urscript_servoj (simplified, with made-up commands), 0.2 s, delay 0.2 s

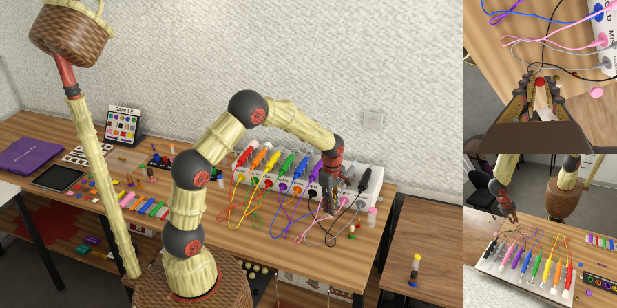R joints 30 17 32 86 -1 44 -99, 541 -293 159, -1 -1 -100, 94 -35 0, 17. Torso joints 246. Base. Camera -702 -671 1319, 70 44 -57, 46 -88 -11
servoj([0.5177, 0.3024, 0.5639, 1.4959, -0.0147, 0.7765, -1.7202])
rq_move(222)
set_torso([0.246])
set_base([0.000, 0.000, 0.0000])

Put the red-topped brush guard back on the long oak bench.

servoj([0.3218, 0.2950, 0.5507, 1.4910, -0.0007, 0.8040, -1.5351])
rq_move(229)
set_base([0.000, 0.000, 0.0002])
